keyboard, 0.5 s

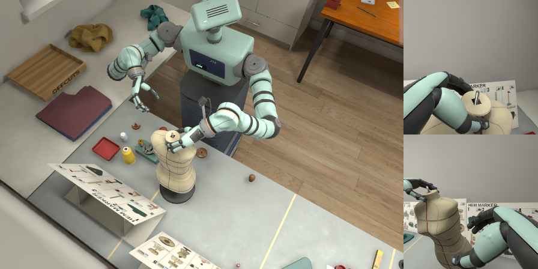R -159 876 685, 71 56 -43, -52 0 -85, 50, tips 13 8 105, 17 70 105, 3 70 105. L -67 830 504, -70 63 35, 45 1 89, 46, tips 12 -10 104, 17 -67 106, 3 -70 105. Base. Camera 1263, 3 85 53, 100 -3 0

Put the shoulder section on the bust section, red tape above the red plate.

L> f3 x12 thumb -3 36 11 index 1 -24 6 middle 0 -14 3
